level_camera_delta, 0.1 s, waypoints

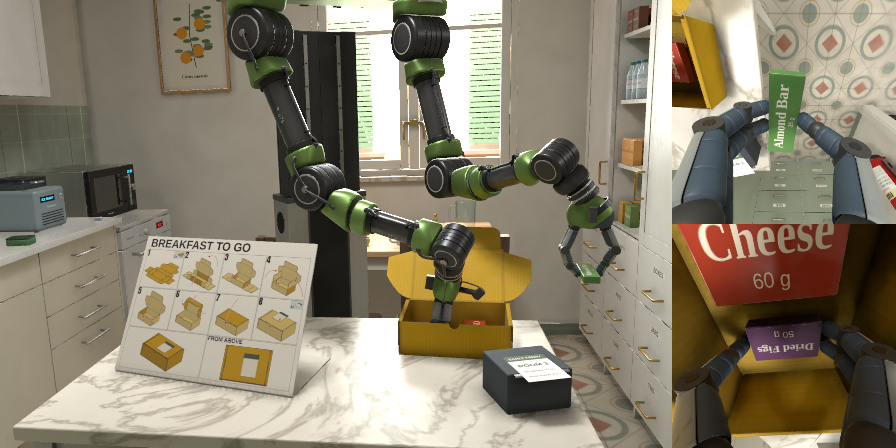R 215 498 1286, -15 99 4, -23 0 -97, 78, tips 0 -47 145, 12 48 147, -12 48 147. L 511 333 1197, -2 100 -5, 97 0 -24, 27, tips 0 21 145, 12 -22 146, -12 -22 146. Base. Camera 1381, -1 18 98, 100 4 0

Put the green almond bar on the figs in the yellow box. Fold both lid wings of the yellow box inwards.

R500500500500500500503t500497500i500501500m500501500 L500500500500499500486t500488496i500511496m500512496 B500500500
